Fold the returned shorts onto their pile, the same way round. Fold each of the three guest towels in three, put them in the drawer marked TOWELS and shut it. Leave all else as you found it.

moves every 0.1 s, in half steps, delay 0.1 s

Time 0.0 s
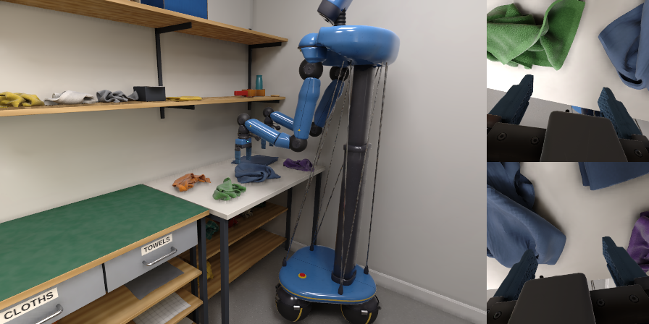C515 R542605737500600500557500582094e615570715 L501607650500600500557500582094e572574622

hold
R500498514502500503500 L503496498504508502500
R502494539504500507500 L508492495512520507500
R503492556507500510500 L512488492515526509500
R502492558508500512500 L515486493514528510500
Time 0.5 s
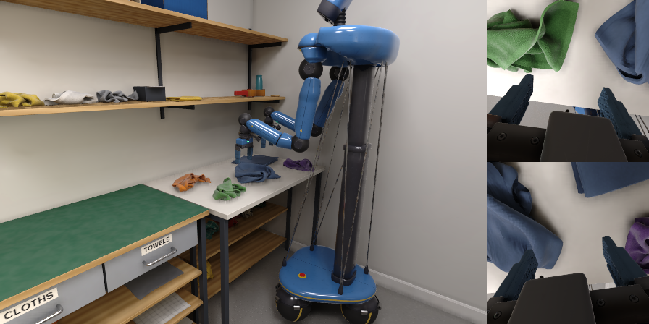C515 R541604743496600502557500582094e615570716 L502606649497600506565498576094e574575620

R502492558509500511500 L515488493514528510500
R504494557508500509500 L515488493517528511500
R501494557507500510500 L513488491517528511500
R501492557508500512500 L513488491515528509500
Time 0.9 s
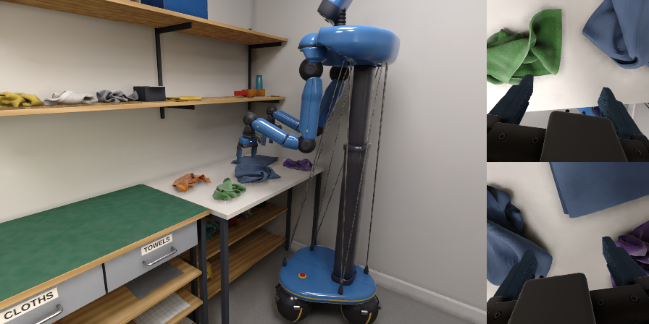C515 R542603756488599508557500582094e617570718 L505603647491598519580495560094e581575618

R501492557509500511500 L513488494515528509500
R504492557508500509500 L515488493515528509500
R502492558507500510500 L515486493514528510500
R501492557508500512500 L515486493514528510500
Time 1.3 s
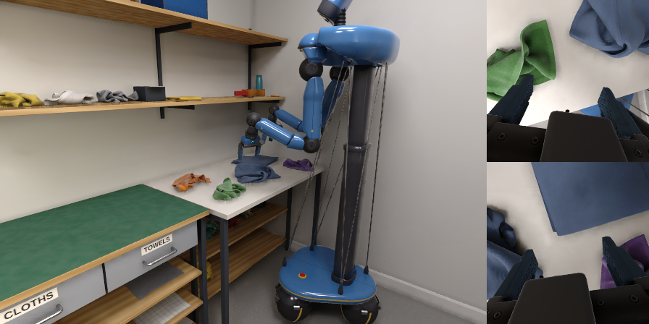C515 R542601769480597513557500582094e618570721 L508601646490594533592496540094e587575617

R501492557509502511500 L515486493515528509500
R501492557509502511500 L516488492515528509500
R501494542505500508500 L512490492512520507500
hold
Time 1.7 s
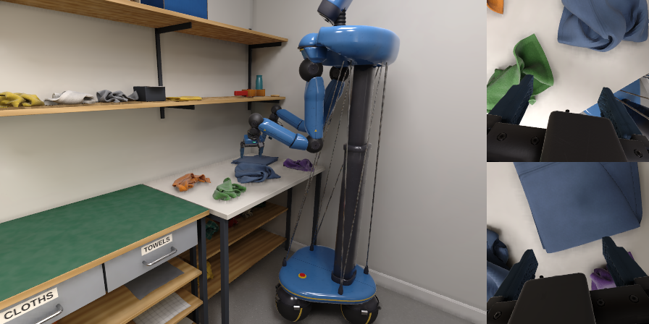C515 R543600781473594519558500582094e619570724 L511598644491589545598500520094e591575617

L500500500500502500500
hold
R500498500502500499460 L500500500500500500460
R499502477500502500460 L494502509500498500460
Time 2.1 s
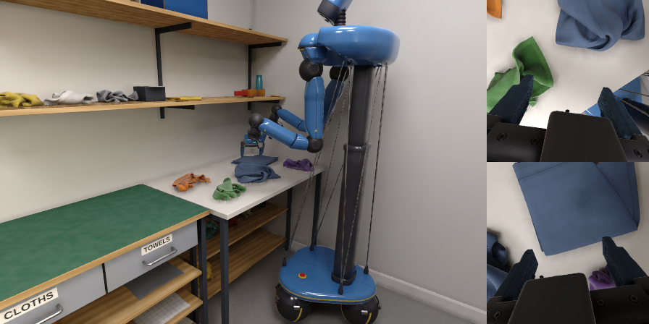C515 R543599782472594519557500582094e619570725 L512598644492588546598500517094e591575618

R498508442501504502460 L484504520497494499460
R497512418502504503500 L477506527494494499500
R496512412502504503500 L475508528493492497466
R496512412501504502468 L475508528494492499500
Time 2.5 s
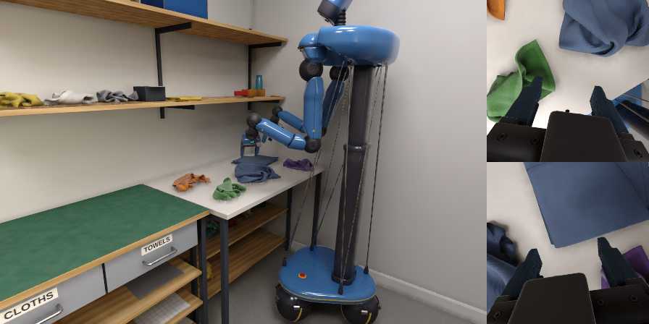C515 R542601769471593522560500580074e623572719 L508599649491590543598500521063e588575617

R497514414501504502500 L475508528494492499500
R498514416501504502500 L475508528494492499500
R498512416501504502500 L476506530494492499500
R497512414502504503500 L478506529494492499500
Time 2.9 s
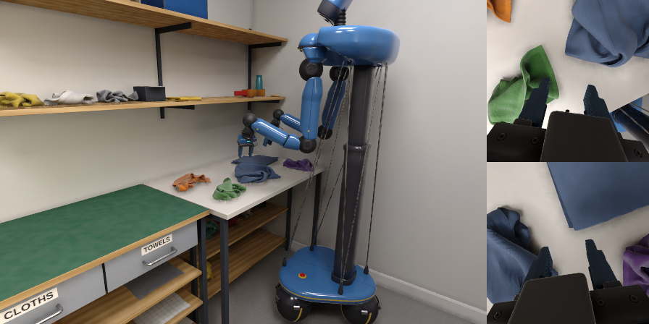C515 R541604750471593524562499578050e630574711 L502601655490592538596500527050e583575617

R495512415502504503500 L475506528494494499500
R497514414499504503500 L475508528494494499500
R495514415499504503500 L475508528494492499500
R492516417501504502500 L476508532494490499500
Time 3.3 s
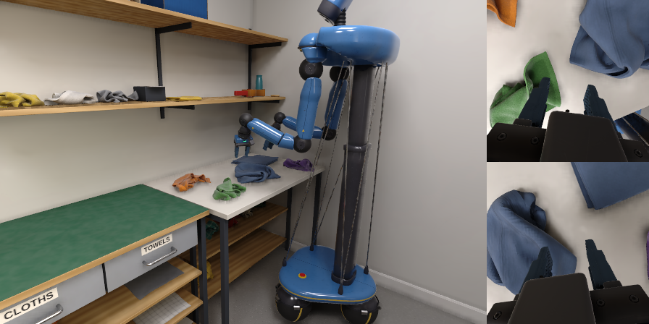C515 R540607730470592526565500576050e635575707 L497603661489594533595500532050e576575619

R482518421501504502500 L477510539493490497500
R475520421501506502500 L478510543492490495500
R473522422501506502500 L478510543492488495500
R473522422501506502500 L478510543492488495500
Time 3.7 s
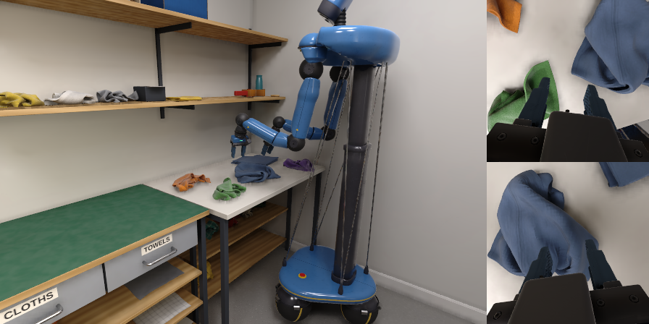C515 R536611712470591529568499573050e633574705 L492605670489596527592499540050e569574623

R475522421501506502500 L478512543492488495500
R475522421501506502500 L480510542492488498500
R475522421499506503500 L480510542492488498500
R476520423499504503500 L478510543492488495500
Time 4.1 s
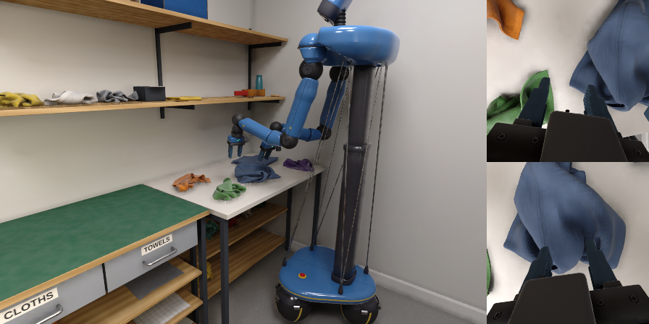C515 R530617695470590532572499569050e625573701 L487608680489597520587500549050e561572629

R482514447501502502500 L478510543492490495500
R493506478 L485508531496492498500
L494502513
L500498504500500500500
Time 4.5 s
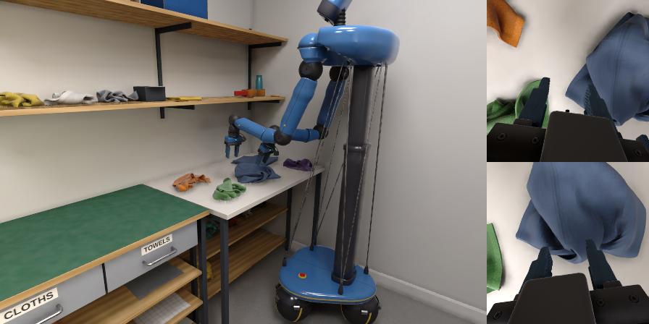C515 R527619685470589533573500568050e619571696 L483610687491598515584500555050e554569636

hold
hold
L501500497
R497504502497500502500 L499500498
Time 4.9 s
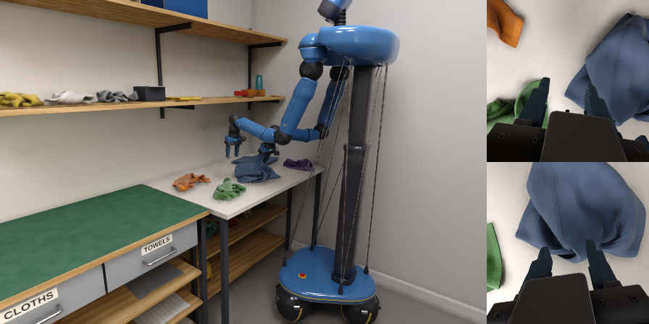C515 R528619686469589533573500568050e619571696 L483610688491598515584500554050e554569636

R493524507487500506500 L496500505
R489542509478500510500 L495500510
R489546509474500512500 L496500512
R489544509477498512500 L496500512499498498500
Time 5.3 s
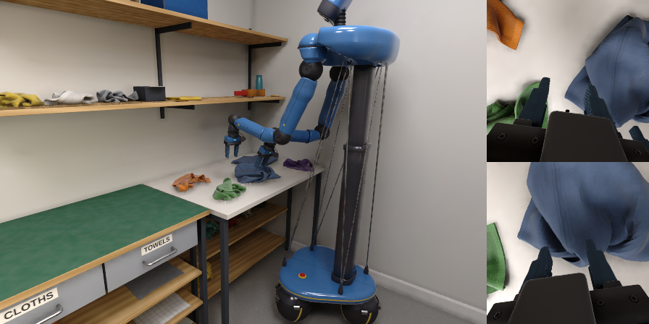C515 R526626687465591522573512568050e622572698 L482610689491598515584500554050e553568637

R488538508485498507500 L498506518502492492500
R489536505 L500512522503488486500
R489532502 L501514523504486483500
R491532504 L502514525505486485500
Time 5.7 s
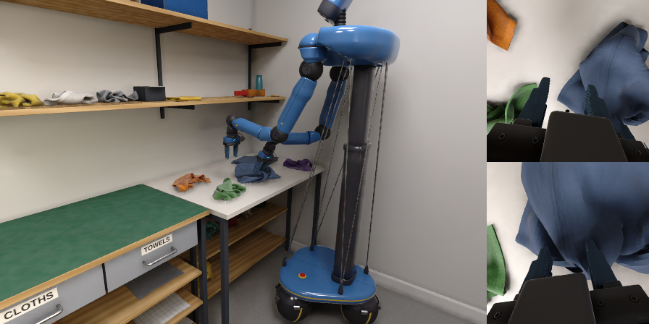C515 R523634688461591514572521567050e623573701 L482612693497599515580493560050e549566639

R491532504 L504514524505486485500
R492528503 L506516527503488486500
R497516502 L513526542502492492500
L523536557
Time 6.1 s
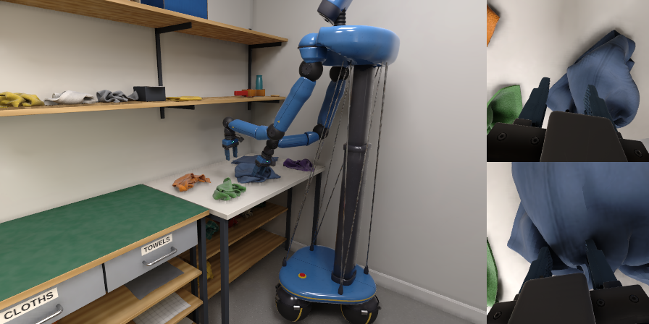C515 R521641689461591514572520567049e620572700 L482616699506598518572483567050e545563643

L526540562
L524540563
L524540563
L523538557
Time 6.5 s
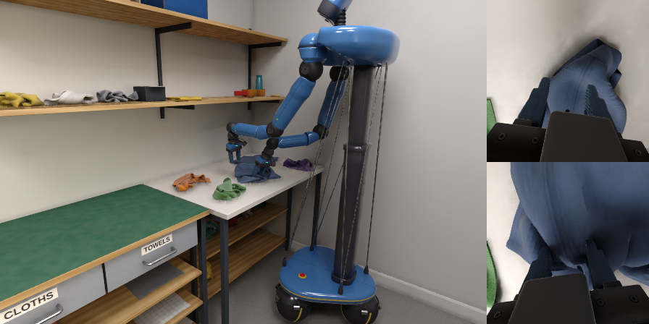C515 R521641689461591514572520567049e620572700 L488625713507598518572483567050e544561649

L515540533
L504540514
L500538504
L500538504
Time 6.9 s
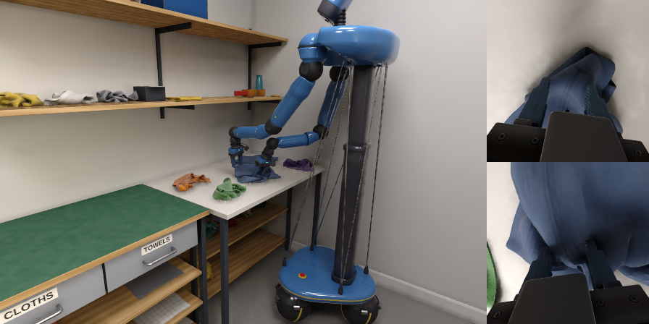C515 R521641689461591514572520567049e620572700 L491634720506598518572483567050e543557655

L500540504
L499536506
L500522504
L499506503500500500500
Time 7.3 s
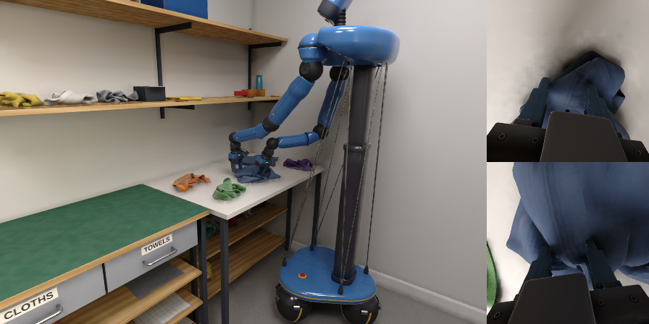C515 R521641689461591514572520567049e620572700 L491642721507598518572483567050e540554658

hold
hold
hold
hold
hold
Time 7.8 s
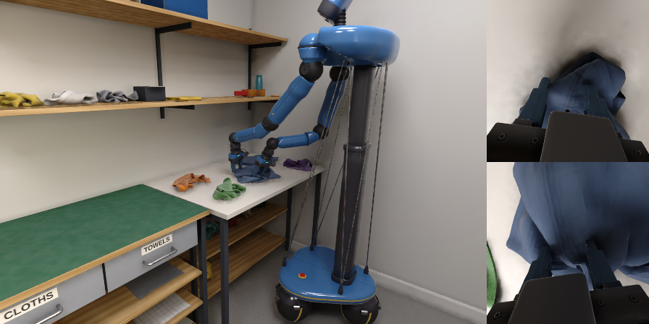C515 R521641689461591514572520567049e620572700 L491642721507598518572483567050e539553659

hold
hold
R500502500500500500491 L500500500500500500490
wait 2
L500502500
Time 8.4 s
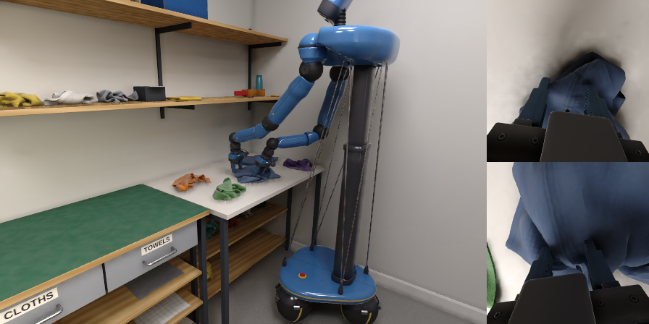C515 R521641689461591514572520567041e620572700 L491642721507598518572483567050e539553659

R498500501500500500497
R498500501500500500490 L500500500500500500497
L500500500500500500490
R500500500499500503509
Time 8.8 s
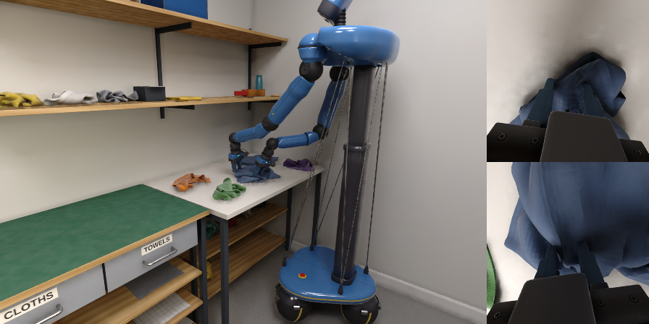C515 R521641689461591514572520567031e620572700 L491642721507598518572482567031e539553659

L500500500500500500509
R500500500500500500500
hold
hold
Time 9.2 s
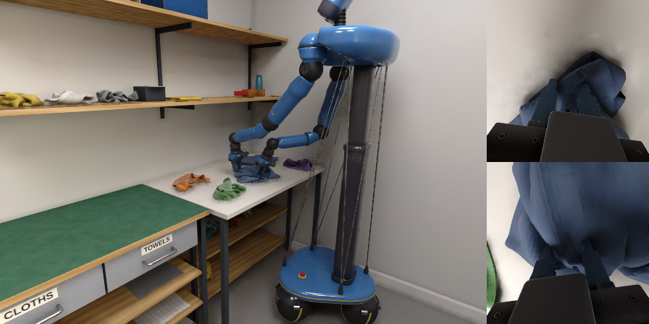C515 R521641689460591514571521567040e621572700 L491642721507598518572482567031e539553659

hold
hold
R500500500500500500490 L500500500500500500490
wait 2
R500502500
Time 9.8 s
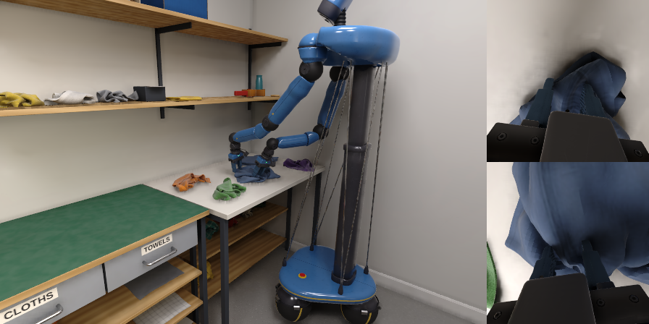C515 R521641689460591514572521567040e620572700 L490642721507598518572482567036e539553659

hold
R500500500
hold
hold
R500500500500500500490 L500500500500500500490
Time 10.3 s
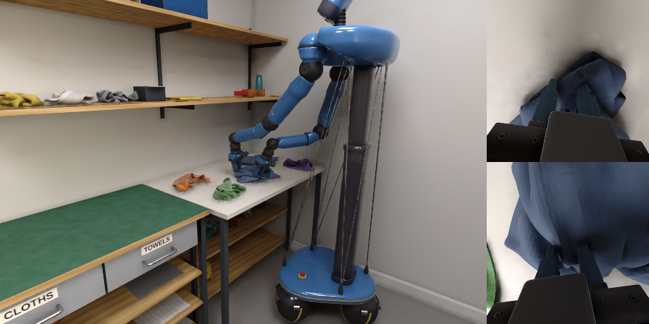C515 R521641689460591514572521567030e620572700 L491642721507598518572482567030e539553659

hold
hold
hold
hold
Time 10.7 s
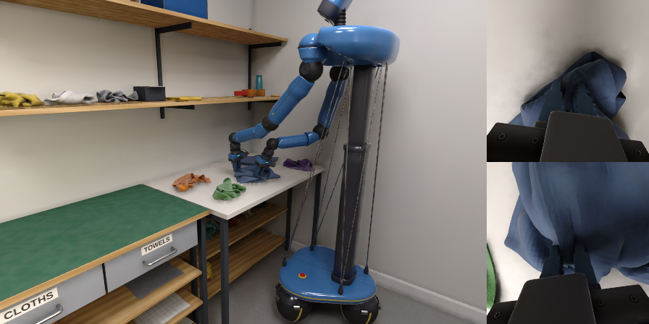C515 R521641689460591514572521567020e620572700 L491642721507598518572482567020e539553659

hold
R500502500500500500490 L500502500500500500490
R500502500500500500490 L500502500500500500490
R500500500500500500490
hold
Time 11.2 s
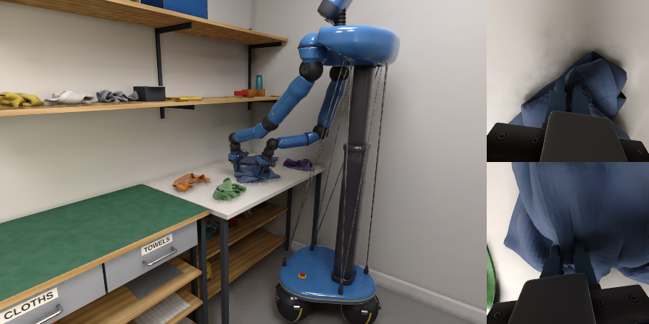C515 R521642689460591514572521567020e620572700 L491642721507598518572482567010e539553659

hold
hold
R500502500500500500495 L501500502500500500495
R500502500500500500495 L501500502500500500495
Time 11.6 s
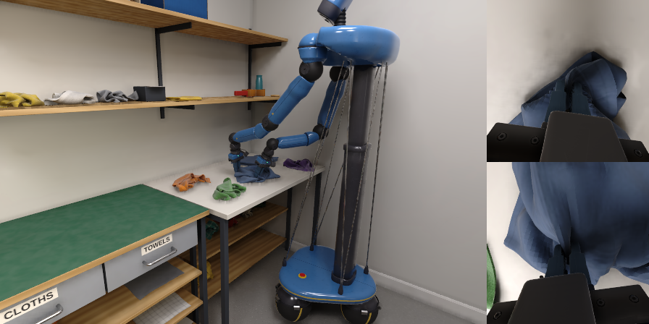C515 R521641689460591514572521567010e620572700 L491642721507598518572482567010e539553659

L500500500500500500495
hold
hold
hold
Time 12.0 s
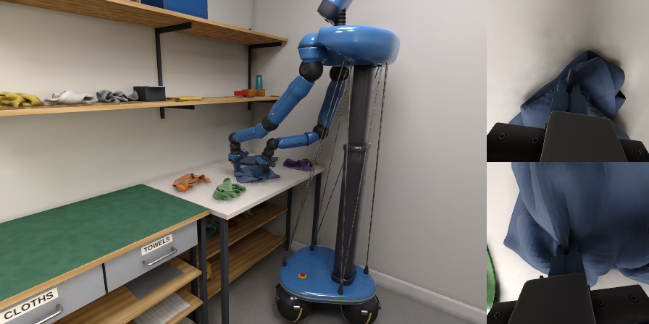C515 R521642689460591514572521567004e620572700 L491642721507598518572482567005e539553659

hold
L500502500500500500490
hold
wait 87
R508486509500488500500 L497486495500486500500
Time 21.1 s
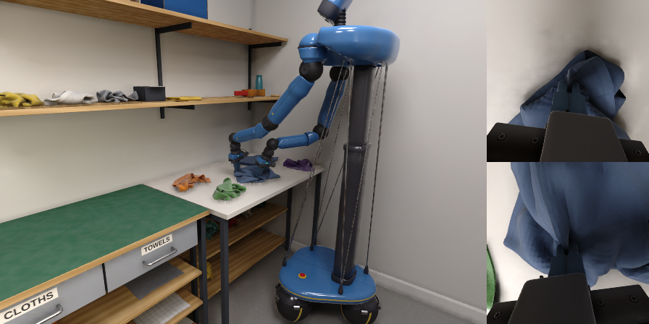C515 R521642689460591514572521567004e620572700 L491642721507598518572482567004e539552659

R518472517502474499500 L492470488500474500500
R523468521503470498500 L493466485500470500500
R521468522503470498500 L494464487499470498500
R520468520502470499500 L494464487499470498500
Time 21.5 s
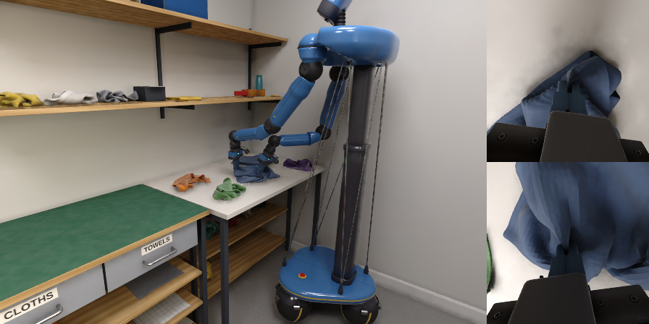C515 R524637692459591509561519577004e626573703 L489637719505598519561482577004e542557655

R520468523503470498500 L494464487499470498500
R516464525505468497500 L497464485499468498500
R512460526505468497500 L501462480502468499500
R511460528507468496500 L505460478502468499500
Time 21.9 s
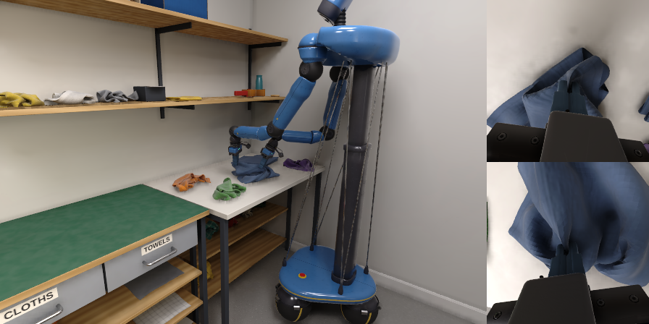C515 R529629698459591502541516590004e632574705 L488629716501598519541482590004e546561651

R511460528508466497500 L505458478501466497500
R511460528508466497500 L505460478501466497500
R512460530508466497500 L505460478501468497500
R511458528508466497500 L503460479501468497500
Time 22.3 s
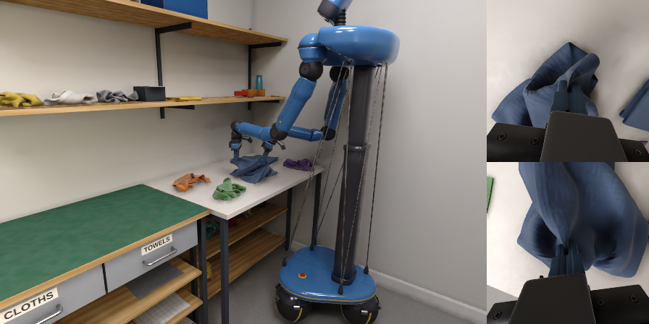C515 R531621704462592496517511598004e633574706 L489620711498598520516481597004e550565646

R511460528507468496500 L503460479502466499500
R511460528507468496500 L506460480502466499500
R511458528508466497500 L506460480503468498500
R506460527514470503500 L508460483507472500500
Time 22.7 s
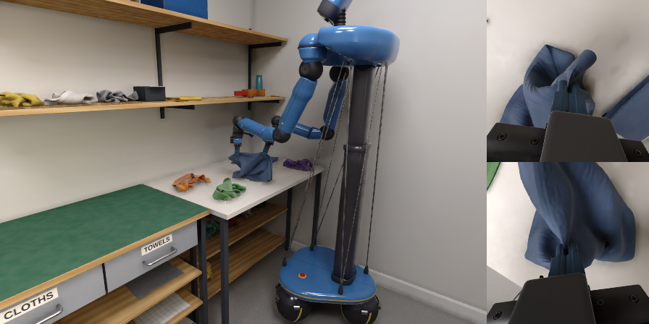C515 R534612710466594492491506599004e632574707 L490611706494598520491479597004e553567642

R496462524519474507500 L510464486511474502500
R494464523522474507500 L511462488512474504500
R492462524523476509500 L513462487512474504500
R492462524521476510500 L511464488512474504500
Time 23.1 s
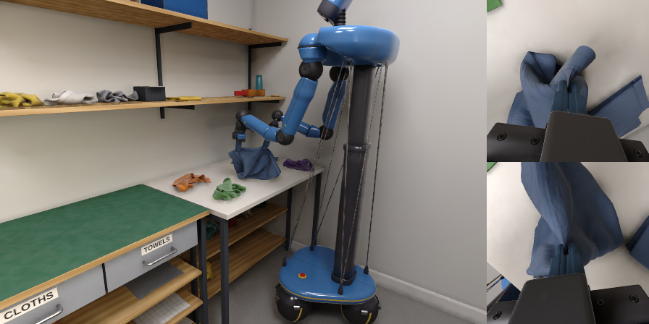C515 R534603716464593496470492595004e630574708 L492603703487596525471472592004e558569638

R492462524521474510500 L511464488513474506500
R494462523523474509500 L511462488513476506500
R494462523523476509500 L511462488512476504500
R493462522520476509500 L511462488512474504500
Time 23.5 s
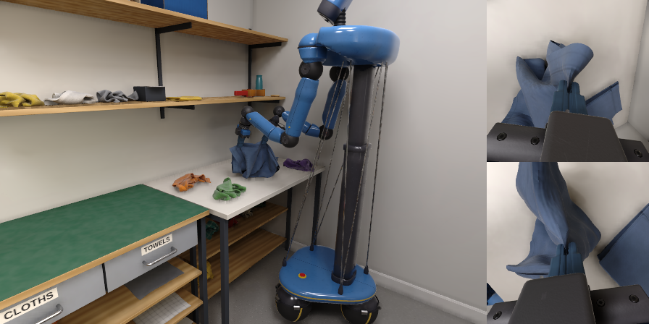C515 R532595722457590504453474584004e630574708 L495595700478592531455462581004e563572633

R491462523520476509500 L511462488513474506500
R491460523521474510500 L511462488513474506500
R493460522521476510500 L511462488513476506500
R490452518521482515500 L506452494515482512500
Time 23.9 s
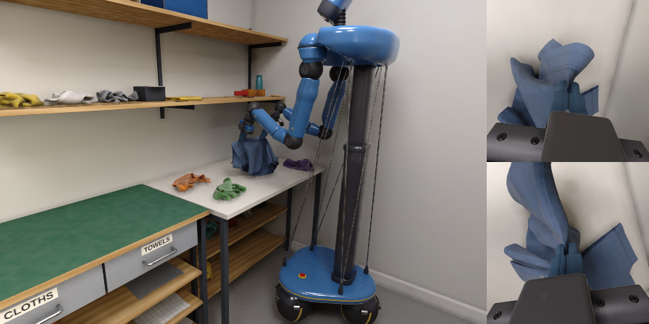C515 R530586727449586508441458569004e629574709 L497586697468588535442453567004e568573630

R485444514522488519500 L500444500518486520500
R486442511521492522500 L497442499519488521500
R486440511522492524500 L497442499519488521500
R484440513522492524500 L497440502519488521500
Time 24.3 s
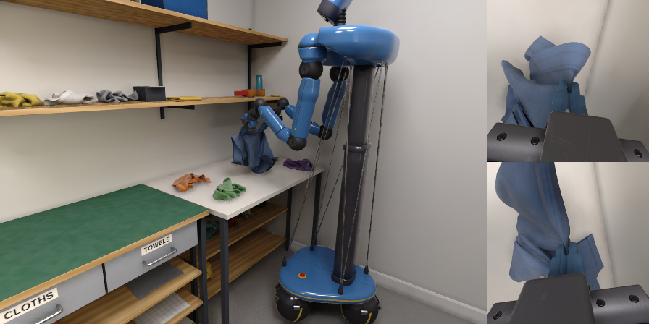C515 R527575730437576516441440554004e630574709 L498575697453579541442438553004e572574627

R484440513521492522500 L498440501520490523500
R485440510521492522500 L498440501520490523500
R485444510520492520500 L497444499516490521500
R492466505513494513500 L499464498510494512500
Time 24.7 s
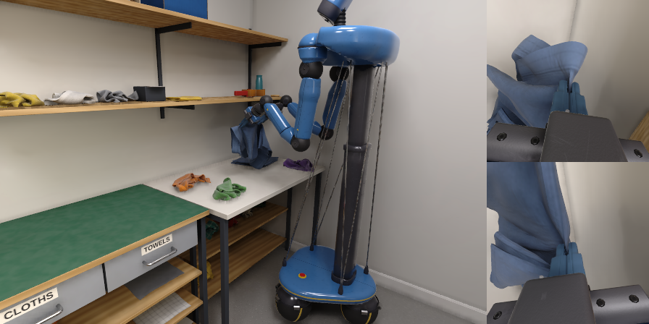C515 R523562733424561523450423539004e631574708 L497562697438563546449422538004e576575624

hold
R500498500 L500498500501500502500
hold
hold
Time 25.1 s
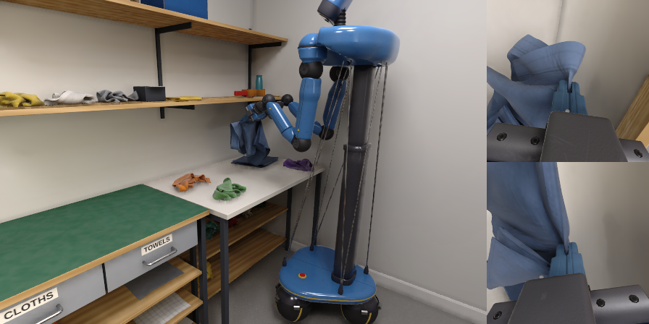C515 R522557734420555524453418533004e631574708 L497557697433557547453418533004e577575623

hold
hold
hold
hold
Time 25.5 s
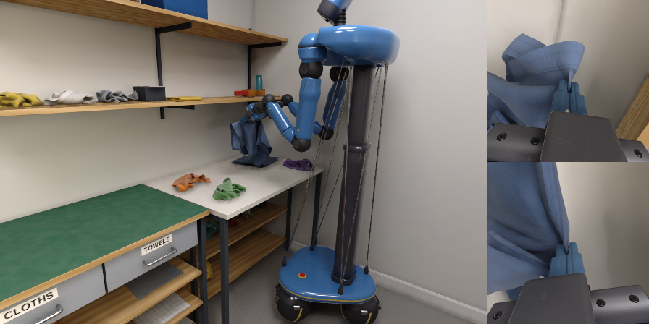C515 R522557734420555524453418533004e631574708 L497557697433557547453418533004e577575623

hold
hold
hold
hold
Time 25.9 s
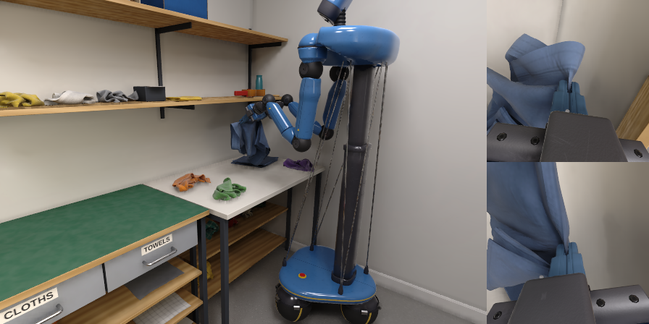C515 R522557734420555524453418533004e631574708 L497557697433557547453418533004e577575623

hold
hold
hold
hold
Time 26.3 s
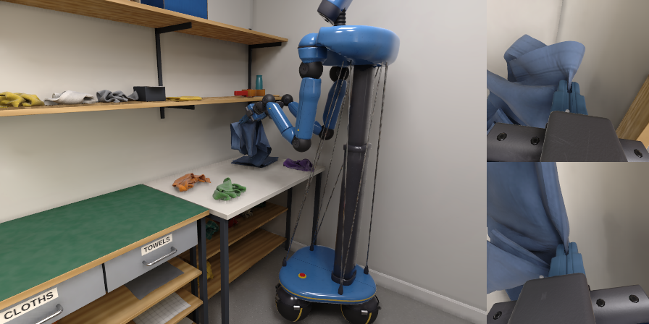C515 R522557734420555524453418533004e631574708 L497557697433557547453418533004e577575623

hold
hold
hold
hold
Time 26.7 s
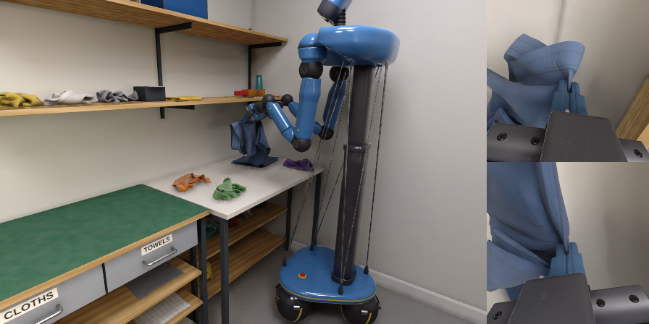C515 R522557734420555524453418533004e631574708 L497557697433557547453418533004e577575623

hold
hold
hold
hold
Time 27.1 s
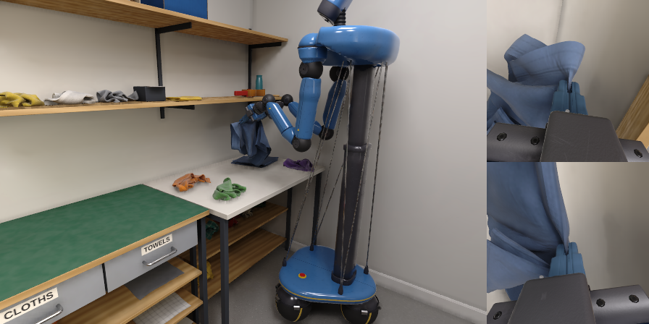C515 R522557734420555524453418533004e631574708 L497557697433557547453418533004e577575623

hold
hold
hold
hold
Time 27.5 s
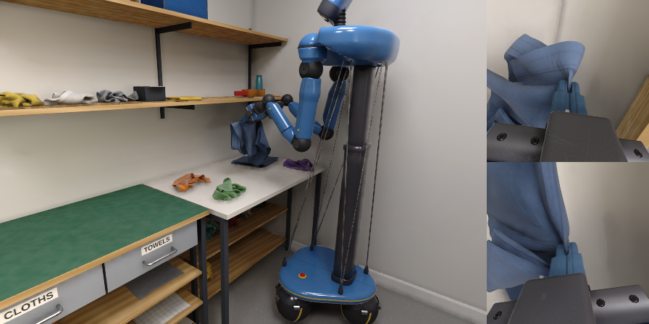C515 R522557734420555524453418533004e631574708 L497557697433557547453418533004e577575623

hold
hold
hold
hold
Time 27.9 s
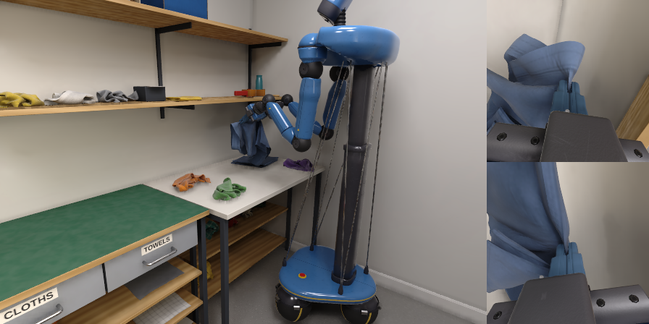C515 R522557734420555524453418533004e631574708 L497557697433557547453418533004e577575623

hold
hold
hold
hold
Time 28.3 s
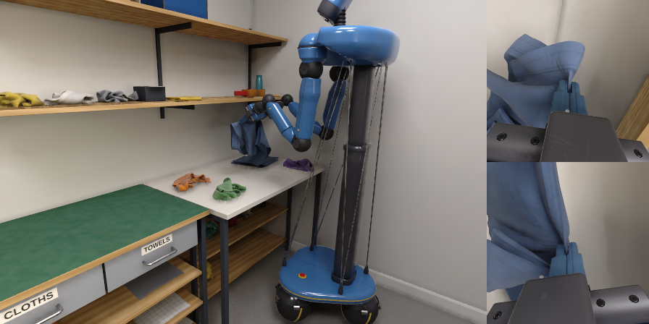C515 R522557734420555524453418533004e631574708 L497557697433557547453418533004e577575623

hold
hold
hold
hold
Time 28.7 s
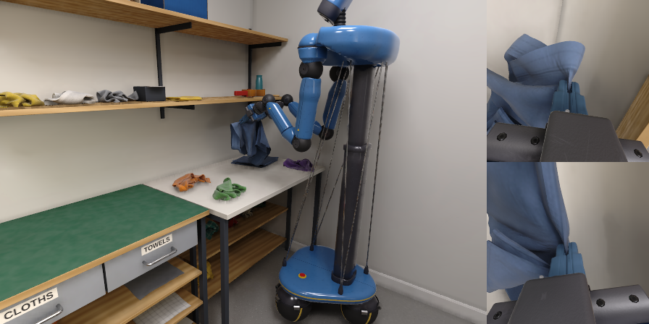C515 R522557734420555524453418533004e631574708 L497557697433557547453418533004e577575623

hold
hold
hold
hold
hold
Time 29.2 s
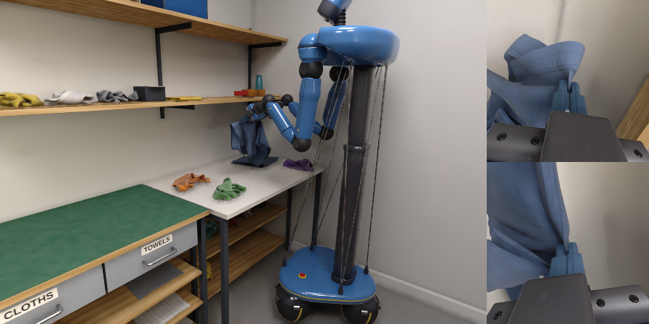C515 R522557734420555524453418533004e631574708 L497557697433557547453418533004e577575623

hold
R498512511505490492500 L517514504502490489500
R495528522508482483500 L534528509505484478500
R495532529509478480500 L541532512505482475500
